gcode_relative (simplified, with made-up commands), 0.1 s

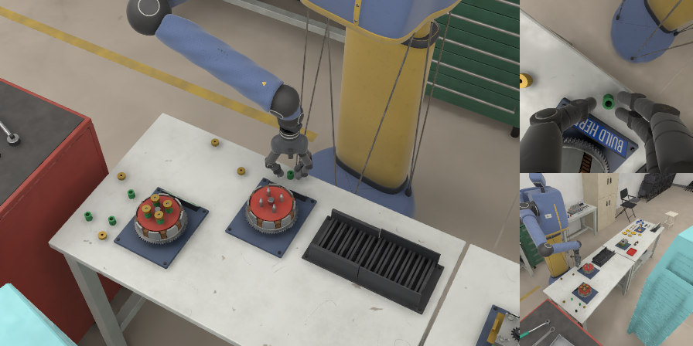R 477 49 32, -1 -1 -100, -68 73 0, 32, tips 0 -28 177, 15 26 178, -15 26 178. Base. Camera 1535 888 1749, -46 -41 -79, -65 76 -3

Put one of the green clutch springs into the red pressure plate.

G91 G1 X0.0 Y0.1 Z-0.9 A0.0 B0.0 C0.0 S32.1
